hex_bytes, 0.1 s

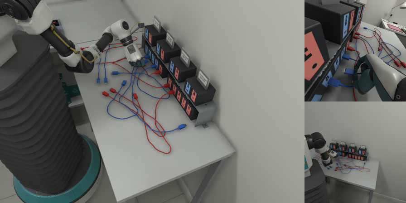R -10 812 985, 33 93 17, 35 5 -94, 0, tips 17 37 106, 21 52 108, 7 45 63, -10 43 56, -22 42 51. Base. Camera 825, 4 75 66, 100 -6 0

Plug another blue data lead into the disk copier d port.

80780780B800800800FFF800800800800800800800800800800800800800800800800800800
